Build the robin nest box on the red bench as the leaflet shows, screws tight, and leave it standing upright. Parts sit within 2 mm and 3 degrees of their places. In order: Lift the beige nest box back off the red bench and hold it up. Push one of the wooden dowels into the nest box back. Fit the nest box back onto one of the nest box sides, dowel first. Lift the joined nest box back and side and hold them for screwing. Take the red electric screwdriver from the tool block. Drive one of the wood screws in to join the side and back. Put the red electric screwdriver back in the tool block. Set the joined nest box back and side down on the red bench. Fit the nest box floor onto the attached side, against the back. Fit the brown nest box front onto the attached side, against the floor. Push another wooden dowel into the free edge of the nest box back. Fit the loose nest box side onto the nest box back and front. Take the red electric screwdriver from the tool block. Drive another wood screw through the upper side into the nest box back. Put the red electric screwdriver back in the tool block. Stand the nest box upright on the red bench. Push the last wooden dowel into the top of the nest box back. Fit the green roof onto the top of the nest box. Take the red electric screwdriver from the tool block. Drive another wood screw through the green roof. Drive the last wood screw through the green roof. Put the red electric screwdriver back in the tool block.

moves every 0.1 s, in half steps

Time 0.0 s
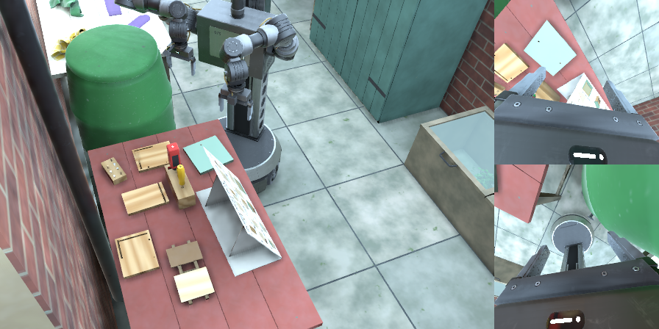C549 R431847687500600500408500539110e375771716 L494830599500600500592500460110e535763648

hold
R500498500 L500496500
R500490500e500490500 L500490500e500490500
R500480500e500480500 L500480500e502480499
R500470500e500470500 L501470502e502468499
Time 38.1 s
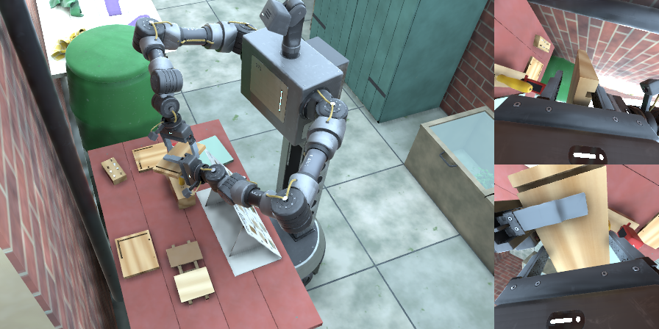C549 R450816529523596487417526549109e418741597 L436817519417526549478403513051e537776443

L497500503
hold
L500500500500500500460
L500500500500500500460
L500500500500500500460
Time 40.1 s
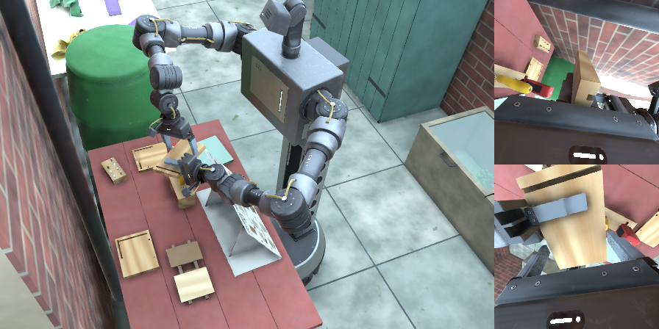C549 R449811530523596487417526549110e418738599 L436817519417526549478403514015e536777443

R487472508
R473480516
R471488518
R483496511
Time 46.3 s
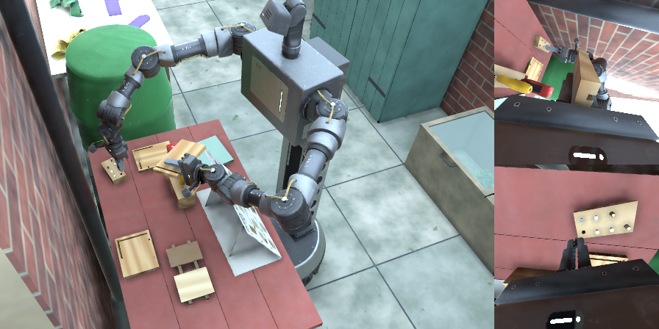C549 R379877562506599488437513576006e409779612 L436817519417526549478403513015e536777443

R553438448438472471500
R560424440429466465500e487498595
R563418439426464464500e494512574
R565416440426464464500e501526553
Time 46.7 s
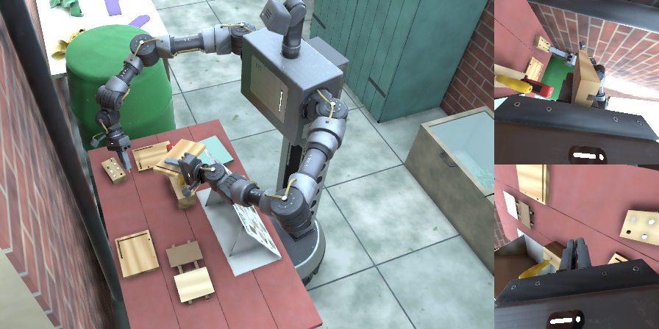C549 R391862551534579450431558544006e406778629 L436817520417526549478403514015e536777443

R567412440424464464500e506538534
R565412444424466464500
R563412450424466464500
R563410452424464464500
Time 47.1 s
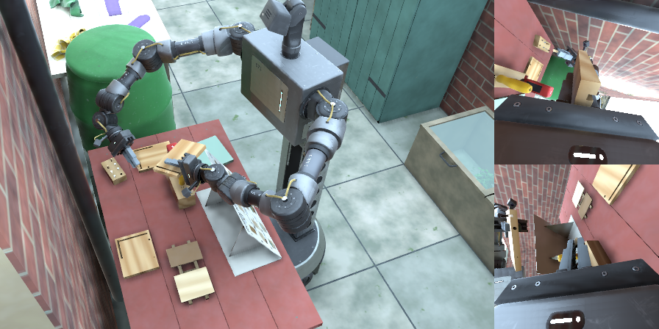C549 R404844540564535431444582491006e407787632 L436817519417526549478403514015e536777443

R562410454426464464500
R562410455426466464500
R556416460429468466500
R546432471442474472500
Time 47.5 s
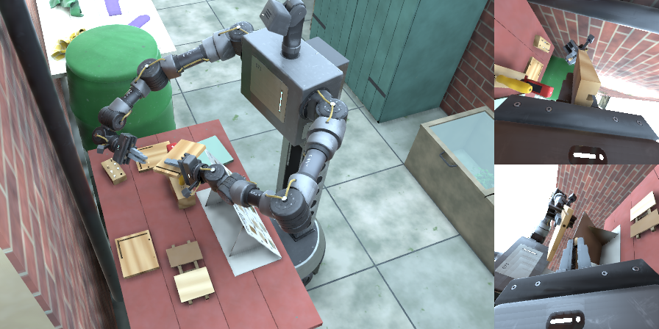C549 R415827531581486443471575441006e412799618 L436817519417526549478403514015e536777443

R532454481460480480500
R518476491479490489500
hold
hold
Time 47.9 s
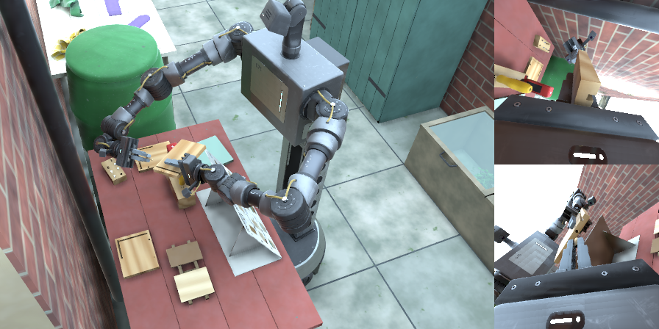C549 R418822529583474451480568430006e417803610 L436817519417526549478403513015e536777443

hold
hold
R510498495
R518494489
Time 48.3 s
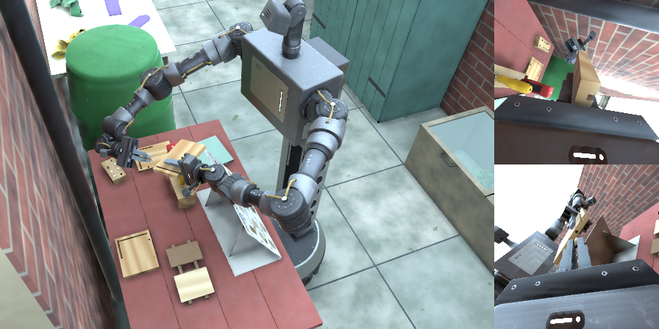C549 R419822529583474451480568430006e417803610 L436817519417526549478403513015e536777443

R530490485
R536488481
R534490480
R524492485500498500500
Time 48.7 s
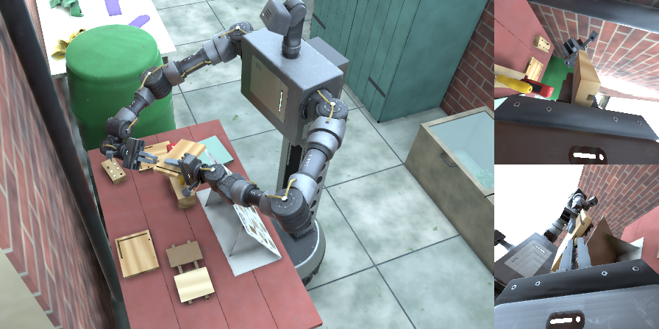C549 R426820525583474451480568430006e416804612 L436817519417526549478403514015e536777443

R513496492
hold
hold
hold
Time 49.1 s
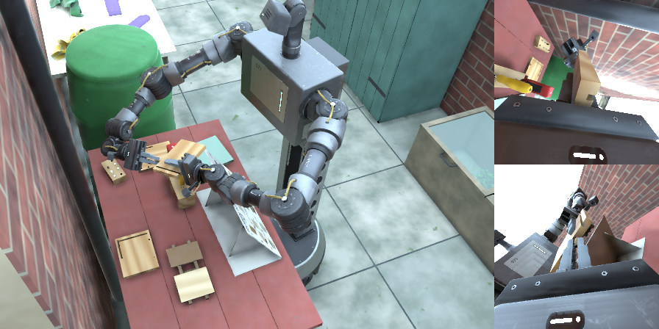C549 R427820524584473452481568429006e416804612 L436817519417526549478403513015e536777443

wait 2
R503500499
R505498497
R508496496
R510496495
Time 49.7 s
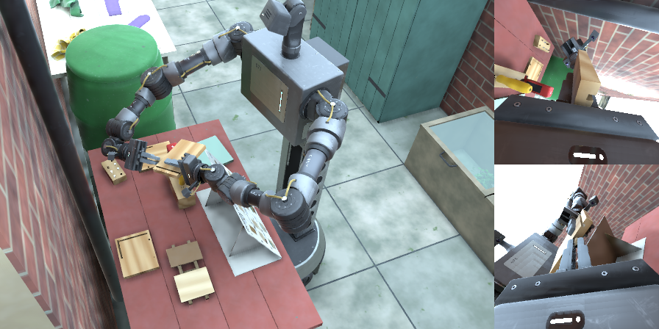C549 R427820524584473452481568429006e416804612 L436817519417526549478403514015e536777443

R513496494
R515496492
R515496492
R513496494
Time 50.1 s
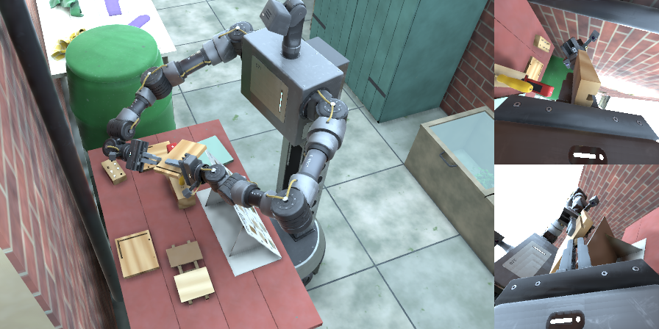C549 R429819523583474451480568429006e416804612 L437817519417526549478403513015e537777443

hold
R510498495
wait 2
R503500499
R497500503500500500510
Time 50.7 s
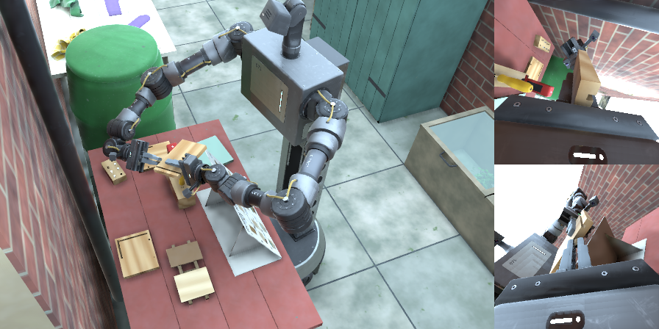C549 R429819523583474452481568429006e416804612 L437817519417526549478404514015e537777443

R497500503500500500509 L494500504
hold
hold
hold
R494502504
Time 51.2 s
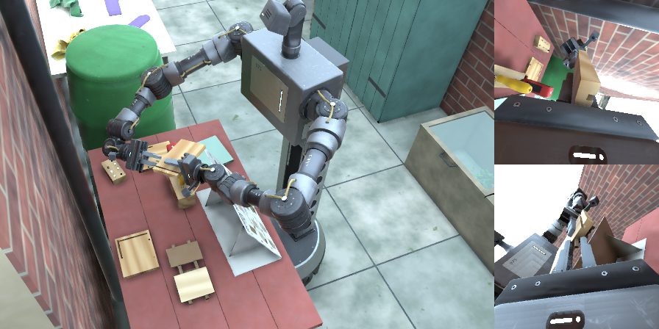C549 R428819523583474452481568429016e416804612 L436817519417526549478403513015e536777443

R487504508
R484506509
R484504509
hold
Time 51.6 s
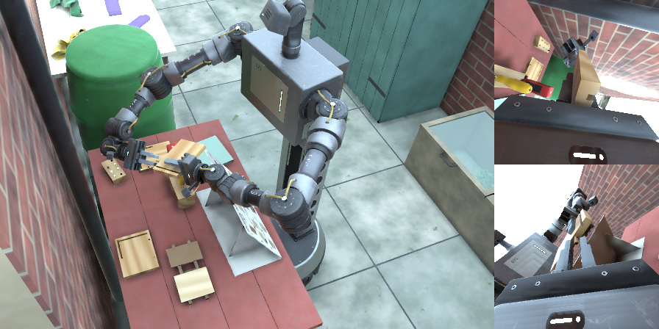C549 R426820525583474452481568429015e416804612 L436817519417526549478403514015e536777443

R497500503
hold
R500500500500500500485
hold
hold
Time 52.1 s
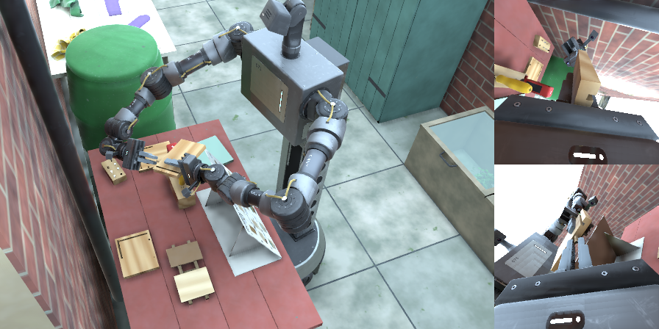C549 R425820525583474452481568429001e416804611 L436817519417526549478403514015e536777443

hold
R504498499
R512496496
R515494492
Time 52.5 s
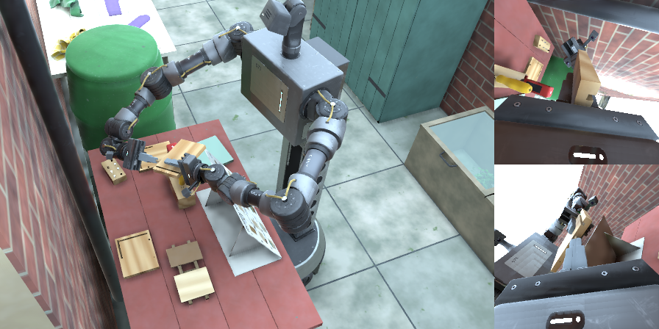C549 R426820525583474451481568429000e416804612 L436817519417526549478403513015e536777443

R518492489
R523492487
R526492486
R529490484
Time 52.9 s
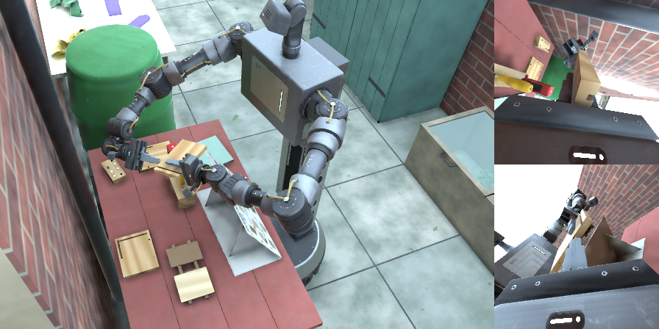C549 R428819524583474451480568430000e416804613 L437816518417526549478403513015e538777443

R531490483
R534488482
R538488481
R541486478
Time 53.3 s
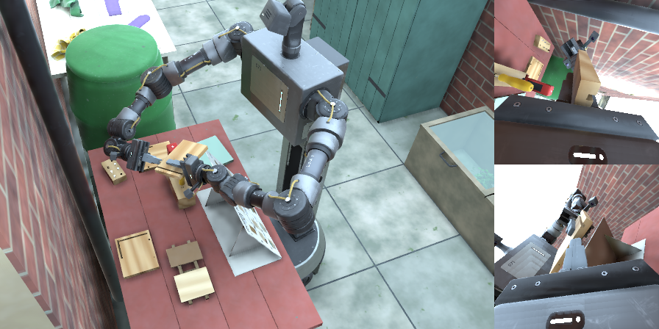C549 R430819522583474450479569430000e416805613 L438816518417526549478403513015e539776442

R544486477
R544486475
R546484476
R544484477
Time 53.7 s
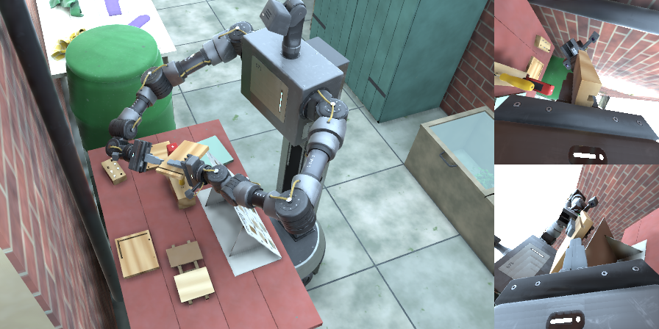C549 R432818521583474450479569430000e416805614 L439816517417526549478403513014e540776442

hold
hold
hold
R502498501498498499500
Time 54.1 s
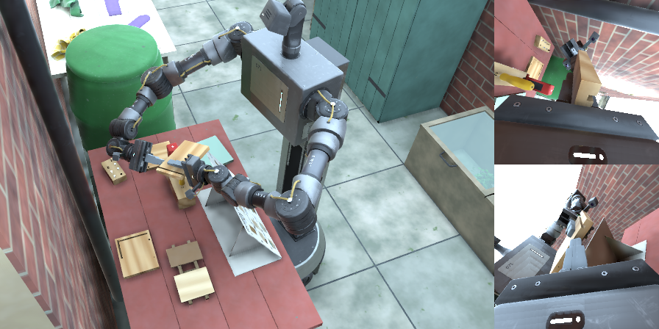C549 R432818521583474450479569430000e416805614 L439816517417526549478403513015e540776442

R468508519
R451514526500500500500
R449516531
R469506536
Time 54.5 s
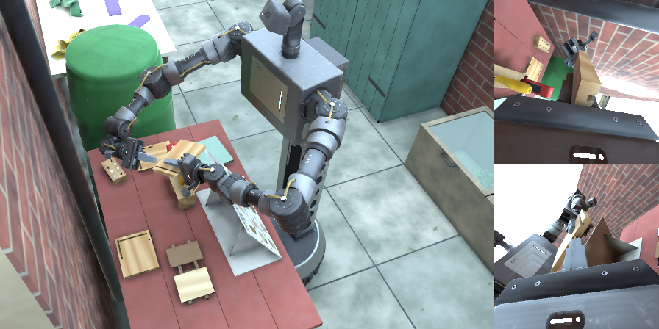C549 R423821526583474450479569430000e416804612 L436817519417526549477404514015e536777443

R485496544
R491488569
R487484595
R483482612
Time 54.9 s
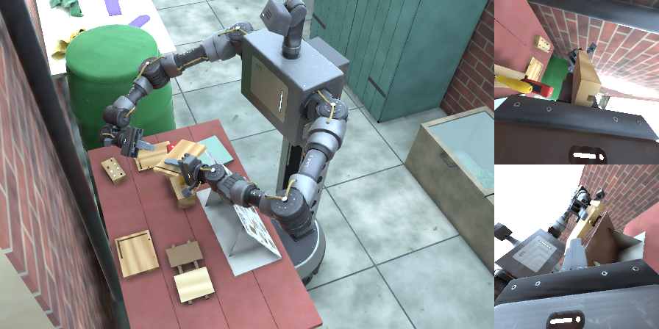C549 R421818541582474450479568430000e412802626 L436817519417526549478403513015e536777443

R484484617
R485482618
R486480616e499480608
R484480615
